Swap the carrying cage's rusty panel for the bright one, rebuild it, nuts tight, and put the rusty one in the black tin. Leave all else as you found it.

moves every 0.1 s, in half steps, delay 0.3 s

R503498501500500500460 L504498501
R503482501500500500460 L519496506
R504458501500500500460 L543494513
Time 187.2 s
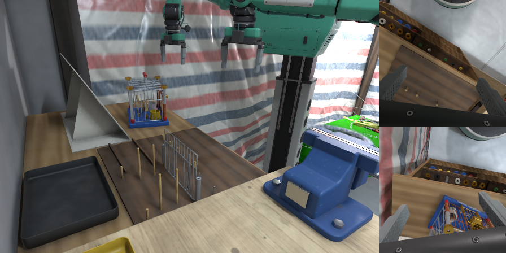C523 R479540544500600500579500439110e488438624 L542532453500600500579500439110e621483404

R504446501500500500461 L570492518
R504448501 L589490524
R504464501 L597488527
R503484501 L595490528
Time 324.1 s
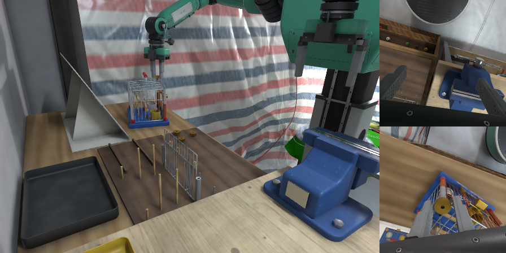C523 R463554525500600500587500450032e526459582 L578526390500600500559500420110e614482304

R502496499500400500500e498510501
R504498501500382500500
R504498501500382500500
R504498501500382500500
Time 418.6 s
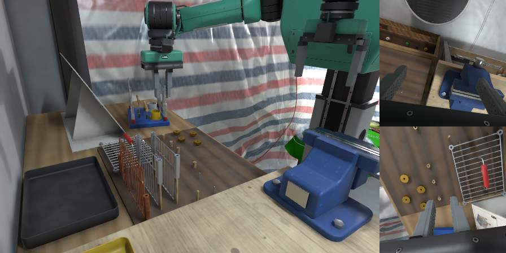C523 R480547420500600500409500458024e480496513 L578526390500600500559500420110e614482305

R516502401498494501500
R515502399498494501500
R513508404498494501500
R512514413499494503500
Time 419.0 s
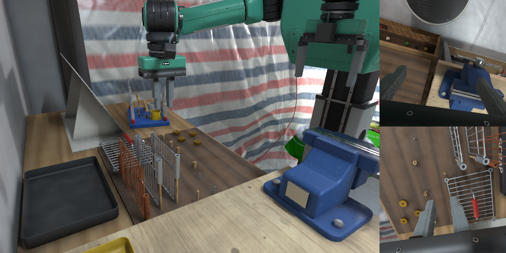C523 R483548398500600501411501454024e479498491 L578526390500600500559500420110e613482305

R508522438
R506524468498498501500
R503516490
R500504500
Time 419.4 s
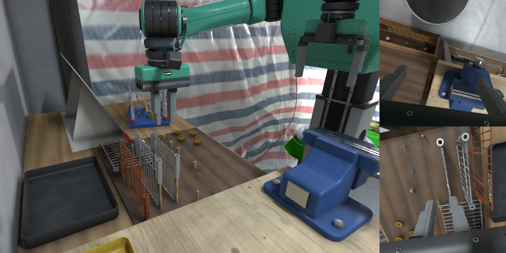C523 R486551377500600501414500450024e483499470 L578526390500600500559500420110e613482305

hold
hold
hold
hold
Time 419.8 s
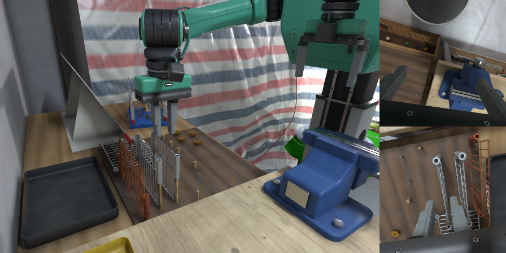C523 R487554372500600500414500449024e485500466 L578526390500600500559500420110e613482305

R501498504
R499498504
hold
hold
hold
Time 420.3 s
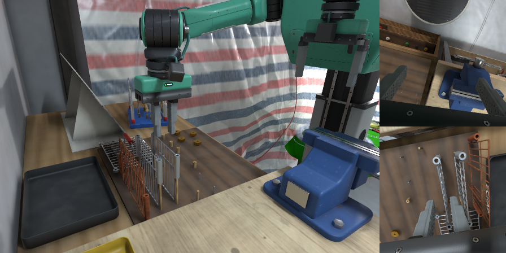C523 R487554372500600500414500449024e485500466 L578526390500600500559500420110e614482305

R501518502
R501540502
R501550502
R501548502
R501542502
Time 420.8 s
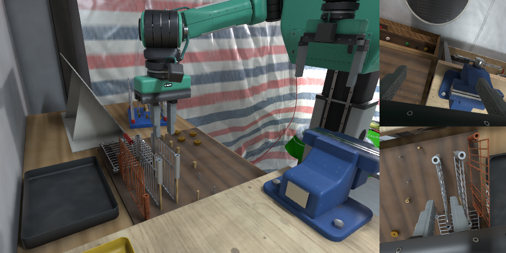C523 R486556372500600500414500449024e485501466 L578526390500600500559500420110e614482305

R503538501498502501500
R501520502
hold
hold
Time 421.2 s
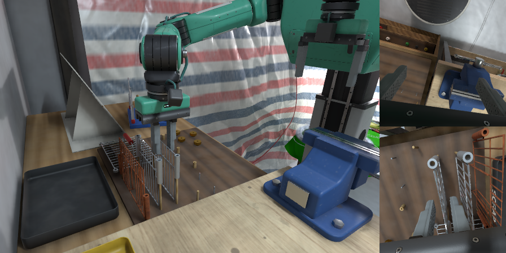C523 R486567372500600500414500449024e487506466 L578526390500600500559500420110e614482305

hold
R503498501500500500476
hold
hold
hold
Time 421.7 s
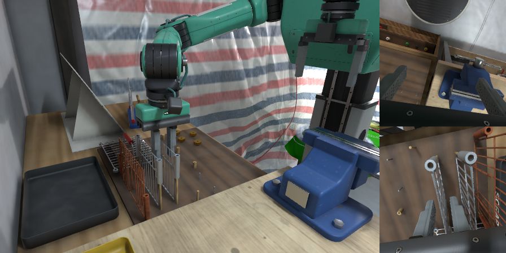C523 R486569372500600499414499450024e487507466 L578526390500600500559500420110e614482305

hold
hold
R501470504
R501438504
R501410504
